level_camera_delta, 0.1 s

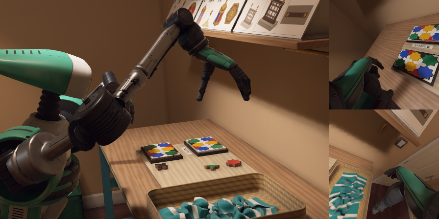R 135 248 1185, 0 100 0, 100 0 -7, 96, tips 15 -12 123, 21 106 124, 4 106 125, -13 107 122, -28 104 102. L -179 477 1839, 1 100 -1, -29 0 -96, 47, tips 15 -5 123, 15 -89 124, 7 -43 74, -10 -40 66, -21 -39 60. Base. Camera 636, -1 23 97, 100 6 0

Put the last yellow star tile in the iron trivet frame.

R500500500 L499498499500500500499t500500501i500500500m500500499r500500500l500500500 B500500500
